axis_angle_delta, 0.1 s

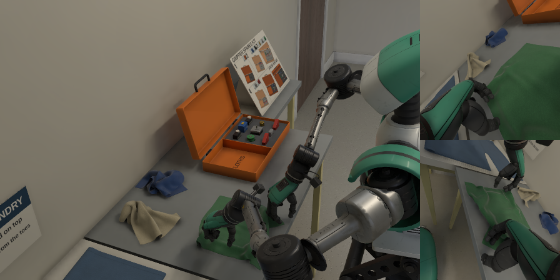R 357 -27 820, -12 -9 -99, 75 64 -15, 26, tips 15 26 125, 24 67 125, 7 67 125, -10 40 66, -22 39 60. L 495 164 840, -1 -1 -100, -98 18 1, 42, tips 15 -19 124, 24 -75 126, 6 -75 125, -10 -40 66, -21 -39 60. Base. Camera 9 1129 1838, 39 -76 -51, -90 -43 -6

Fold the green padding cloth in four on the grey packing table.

right position: 0.0 0.0 -0.2; rotation: 0.14 -0.98 -0.15 0.1; thumb: 0.0 0.0 0.0; index: 0.0 0.0 0.1; middle: 0.0 0.0 0.0; ring: 0.0 0.0 -0.1; little: 0.0 0.0 0.0
left position: 0.0 0.0 0.0; gripper: 4.1; thumb: -0.1 0.0 0.1; index: 0.0 0.0 0.0; middle: 0.0 0.0 0.0; ring: 0.0 0.0 0.0; little: 0.0 0.0 0.0
base: 0.0 0.0 0.0
